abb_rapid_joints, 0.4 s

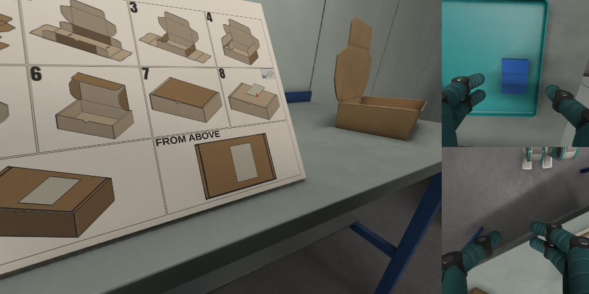R joints 87 85 -36 137 115 -103 -13, 313 -237 184, 1 0 -100, 0 100 0, 36, tips 0 -27 146, 12 26 146, -12 26 147. L joints 84 80 -62 52 94 -92 -69, 537 570 78, -1 0 -100, -48 88 0, 78, tips 0 48 145, 12 -47 146, -12 -47 146. Torso joints 441. Base. Head 4 22. Camera 197 6 156, 92 6 -38, 6 -100 0
T_ROB_R: MoveAbsJ [87.0,85.5,-36.1,137.0,115.5,-102.6,-12.5], vmax, fine, tool0;
T_ROB_R: g_MoveTo 35.6;
T_ROB_R: Set_thumb [0.0,-26.6,145.6];
T_ROB_R: Set_index [11.5,26.3,146.1];
T_ROB_R: Set_middle [-11.5,25.9,146.8];
T_ROB_L: MoveAbsJ [83.8,79.8,-61.5,52.0,93.6,-91.8,-69.1], vmax, fine, tool0;
T_ROB_L: g_MoveTo 77.5;
T_ROB_L: Set_thumb [0.0,48.0,145.4];
T_ROB_L: Set_index [11.5,-46.6,146.4];
T_ROB_L: Set_middle [-11.5,-46.6,146.2];
Set_torso [440.5];
Set_base [0.0,0.0,0.0];
Set_head [3.5,22.2];

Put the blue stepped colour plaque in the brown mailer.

T_ROB_R: g_MoveTo 35.5;
T_ROB_R: Set_thumb [0.0,-26.2,145.1];
T_ROB_R: Set_index [11.5,26.1,146.1];
T_ROB_R: Set_middle [-11.5,25.8,146.9];
T_ROB_L: MoveAbsJ [80.6,78.2,-61.3,51.9,93.5,-88.5,-67.7], vmax, fine, tool0;
T_ROB_L: g_MoveTo 66.9;
T_ROB_L: Set_thumb [0.0,42.6,145.4];
T_ROB_L: Set_index [11.5,-40.4,146.3];
T_ROB_L: Set_middle [-11.5,-41.2,146.2];
Set_base [0.1,0.1,0.0];
Set_head [3.5,22.0];
